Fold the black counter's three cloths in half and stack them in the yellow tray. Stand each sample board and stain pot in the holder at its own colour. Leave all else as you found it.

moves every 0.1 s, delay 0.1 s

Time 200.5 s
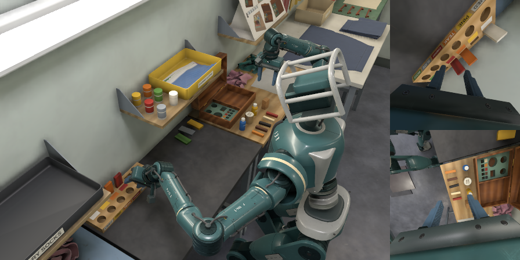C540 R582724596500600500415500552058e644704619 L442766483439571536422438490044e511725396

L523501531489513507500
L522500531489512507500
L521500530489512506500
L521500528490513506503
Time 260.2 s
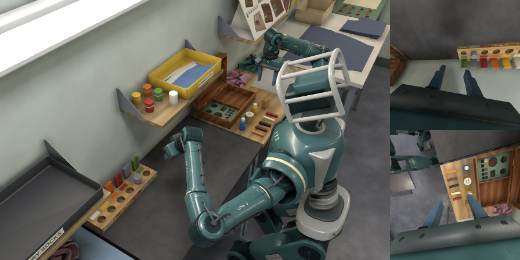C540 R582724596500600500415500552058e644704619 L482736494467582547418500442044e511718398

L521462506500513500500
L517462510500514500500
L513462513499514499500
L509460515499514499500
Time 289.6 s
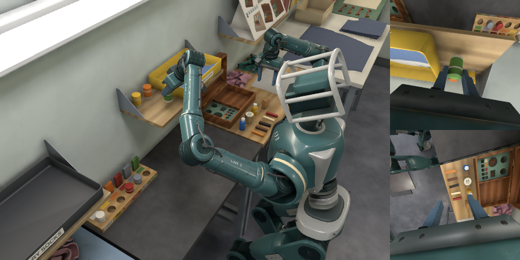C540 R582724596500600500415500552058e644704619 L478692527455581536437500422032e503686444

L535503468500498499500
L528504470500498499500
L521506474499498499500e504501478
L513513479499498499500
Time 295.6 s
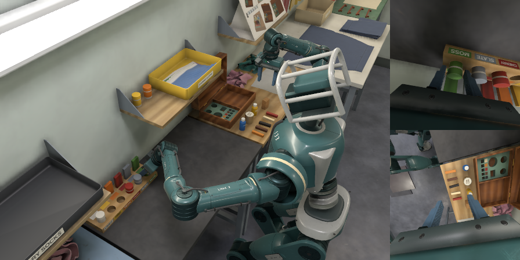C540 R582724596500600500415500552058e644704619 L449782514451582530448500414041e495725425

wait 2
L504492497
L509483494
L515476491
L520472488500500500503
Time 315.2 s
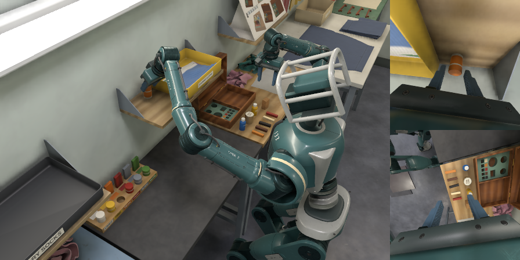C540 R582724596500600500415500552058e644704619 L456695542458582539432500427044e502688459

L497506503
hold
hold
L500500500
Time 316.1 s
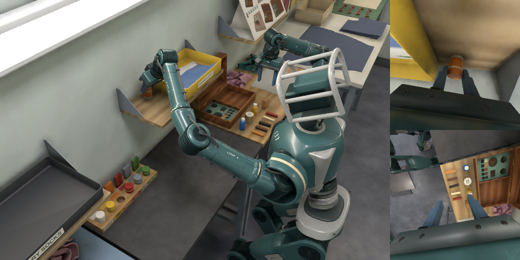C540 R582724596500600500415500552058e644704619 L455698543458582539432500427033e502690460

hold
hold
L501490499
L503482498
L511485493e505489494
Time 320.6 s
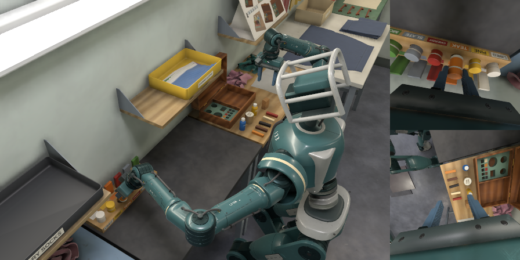C540 R582724596500600500415500552058e644704619 L430774477451582529448500415032e506724404

hold
hold
hold
L500501500
L500503500499499500500
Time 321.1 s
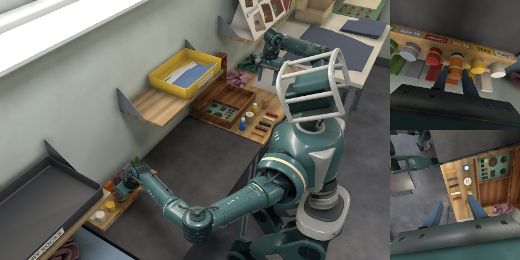C540 R582724596500600500415500552058e644704619 L428775478451582529448500414032e504724405

L500504500
L500505501
L500506500
L500506500
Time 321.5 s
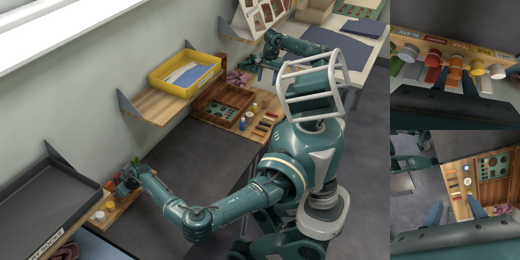C540 R582724596500600500415500552058e644704619 L428776478451582528449499414032e504724406

L500506500
L500505500
L500505500
L500505500
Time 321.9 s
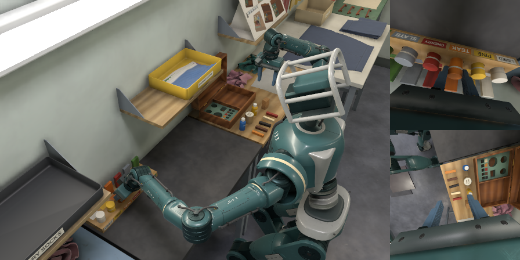C540 R582724596500600500415500552058e644704619 L428779478451582528449499414032e504725406

L500506500
L500506500
L500505500
L500504500
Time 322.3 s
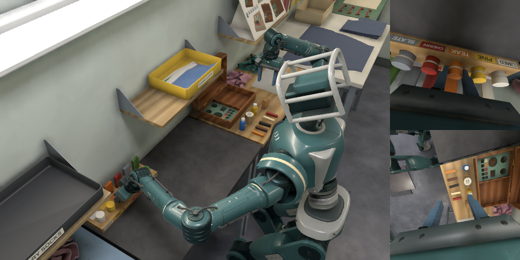C540 R582724596500600500415500552058e644704619 L428782478451582528449499414032e504726406

L500500500
hold
hold
hold
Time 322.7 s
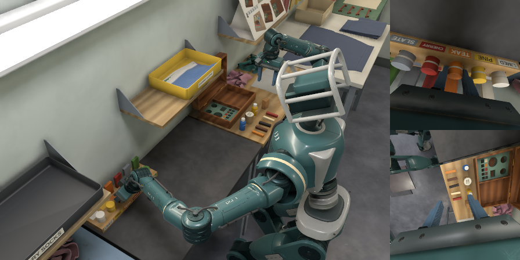C540 R582724596500600500415500552058e644704619 L428782478451582528449499414032e504726406

hold
hold
L500500500500500500510
L500500500500500501509
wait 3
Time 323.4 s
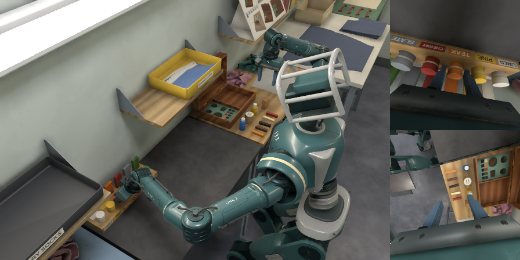C540 R582724596500600500415500552058e644704619 L428782478450582528449499414041e504726406

hold
L504492497500500499500
L509483494
L515476491
L519472489500500500504
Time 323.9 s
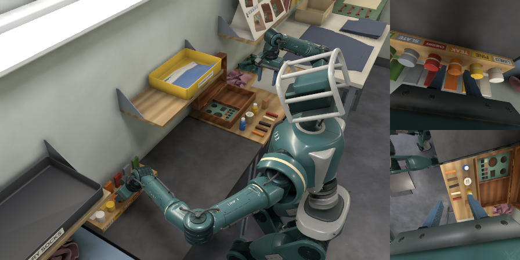C540 R582724596500600500415500552058e644704619 L431777477451582528449499414041e505725404

L522471488
L524472487500500499509
L526474487499500498500
L527476487498500496511
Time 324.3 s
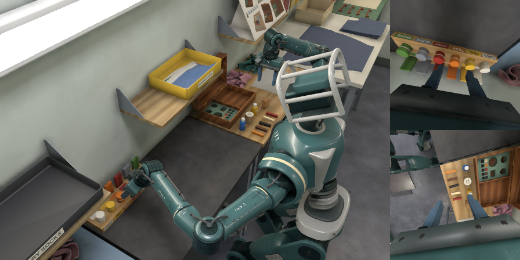C540 R582724596500600500415500552058e644704619 L441764471451582528449499414054e511724396

L528477488498500495500
L530477489497501495512
L531478489497501495500
L531478489497500495512
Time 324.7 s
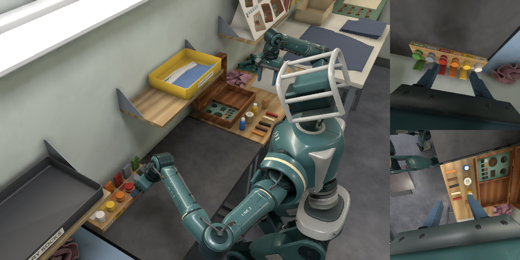C540 R582724596500600500415500552058e644704619 L453754466457586526448499414074e517723391

L532479490498500495500
L532481490498500495507
L526485492498500496500
L518491495498500497500
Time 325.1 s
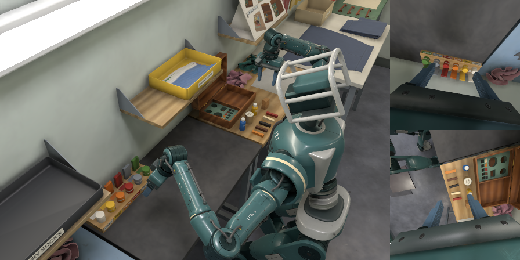C540 R582724596500600500415500552058e644704619 L467745462462590523448500414090e521723387

L509496498
L503499500
hold
hold
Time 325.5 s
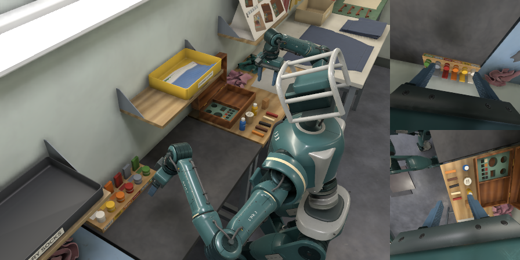C540 R582724596500600500415500552058e644704619 L471744461464591522448500414090e522723387

hold
L500500500
hold
hold
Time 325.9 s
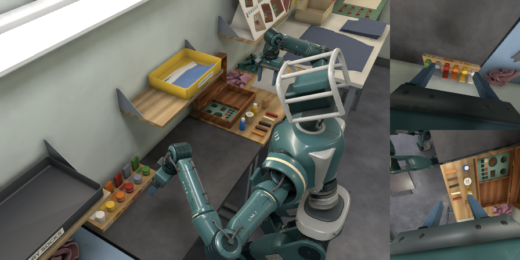C540 R582724596500600500415500552058e644704619 L471744461464591522448500414090e522723387

hold
hold
hold
hold
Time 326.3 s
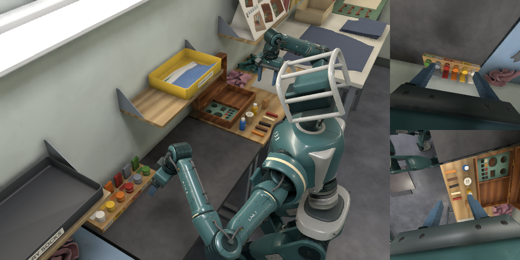C540 R582724596500600500415500552058e644704619 L471744461464591522448500415090e522723387

done
